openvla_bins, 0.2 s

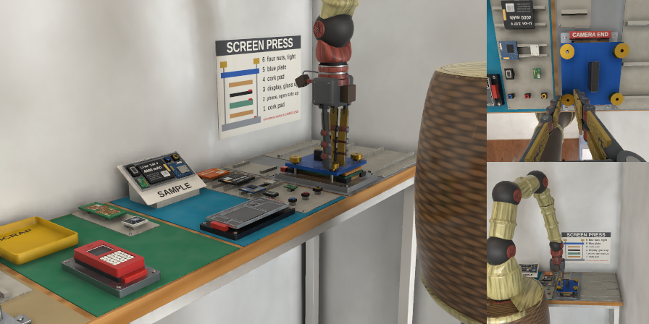R 195 -9 1208, 3 97 25, 64 -21 74, 26. Base. Camera 366, -2 -97 -25

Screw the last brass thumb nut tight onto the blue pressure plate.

128 128 128 129 151 135 79 128 128 128
